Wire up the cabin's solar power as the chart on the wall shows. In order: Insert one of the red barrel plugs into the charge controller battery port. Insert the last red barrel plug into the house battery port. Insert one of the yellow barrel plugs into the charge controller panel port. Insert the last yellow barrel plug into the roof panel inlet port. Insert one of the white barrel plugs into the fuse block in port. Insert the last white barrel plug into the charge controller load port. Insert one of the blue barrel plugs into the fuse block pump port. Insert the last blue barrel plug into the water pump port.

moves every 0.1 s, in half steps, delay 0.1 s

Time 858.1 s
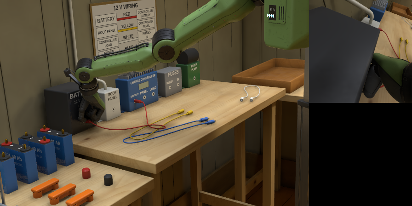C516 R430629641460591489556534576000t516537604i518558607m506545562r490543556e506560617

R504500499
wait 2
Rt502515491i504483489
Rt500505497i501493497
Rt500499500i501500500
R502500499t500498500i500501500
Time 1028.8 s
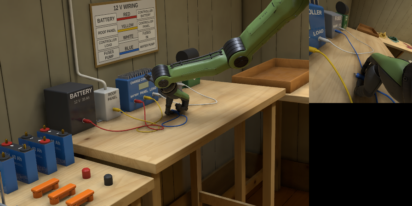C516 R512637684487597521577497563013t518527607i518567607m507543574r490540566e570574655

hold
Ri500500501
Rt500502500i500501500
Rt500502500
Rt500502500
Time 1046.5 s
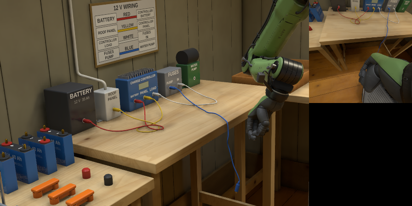C516 R567624562481587454466538586000t518554597i519552610m507544571r490541563e583580633

hold
hold
hold
hold
hold
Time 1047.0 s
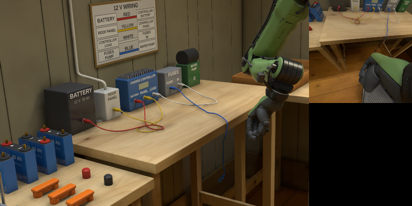C516 R567624562481587454466538586000t518554597i519552610m507544571r490541563e583580633

hold
hold
hold
hold
hold
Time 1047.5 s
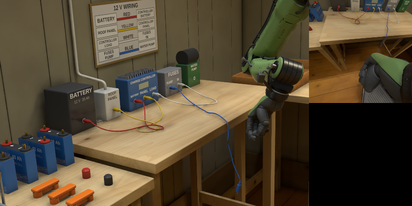C516 R567624562481587454466538586000t518554597i519552610m507544571r490541563e583580633

hold
R505498479502486498500
R509498458501468494500t499488509i500501498m500500502r500500501
R511498443503448493500t499483509i499507498r500499502
R510498439505430495500t499478509i498513498m500500502r500499502
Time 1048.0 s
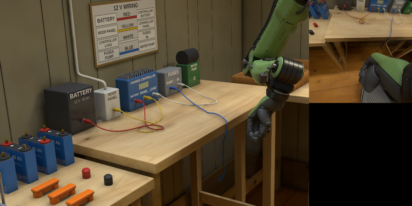C516 R569623556491588453454538580000t518552597i519553610m507544572r490541564e584583629

R508496440506420499500t499479509i498512498m499500502r500500502
R509496444507416503500t500486504i499507499
R509498448505416507500t500493501m500500501
R510498450506416509500
R508496450506416513500
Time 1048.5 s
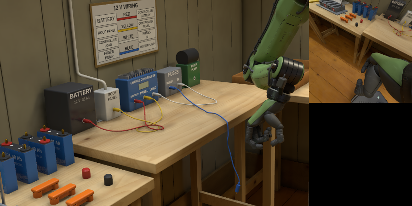C516 R572623541521591464410533530013t517527607i517566608m506543574r490541566e583586623

R508496450505416517500
R508498452505418519500
R510498452506418523500
R512496449505418528500
R511496447503420530500
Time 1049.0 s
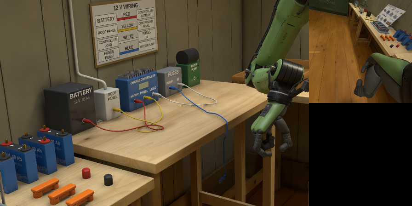C516 R574622528523597488411516458013t517527607i517566608m506543574r490541566e585589617

R511496447503422532500
R513498445504426534500
R514496441502432534500
R516496440499440533500
R516498449498454525500
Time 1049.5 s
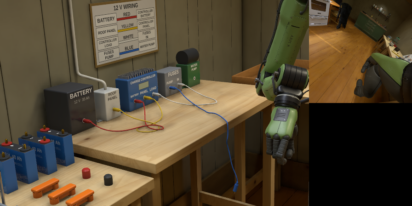C516 R577621514496600498455497411013t517527607i517566608m506543574r490541566e593595606

R511498460499470516500
R506498477499486508500
R503500491
hold
R500500500500500500500
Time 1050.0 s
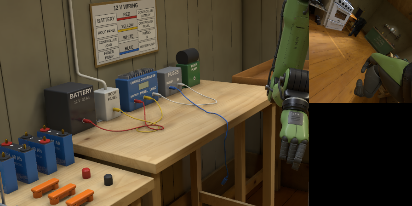C516 R578621506486599496473493404013t517527607i517567608m506543574r490541566e597597601

hold
hold
hold
hold
B497500500
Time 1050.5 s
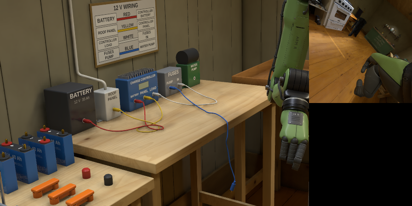C516 R578621506486599496473492404013t517527607i517566608m506543574r490541566e597597601

B488500499
B474500499
B461500498
B450500497
B443500497
